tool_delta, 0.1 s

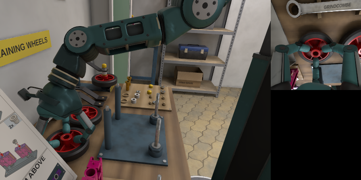R -160 316 344, 0 100 0, 65 0 76, 38, tips 0 -28 137, 23 13 136, -24 14 136. Base. Camera 329, 2 43 90, 100 -4 0

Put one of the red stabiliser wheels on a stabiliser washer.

R500500501500500500501t500500500i500500500m500500500 B500500500
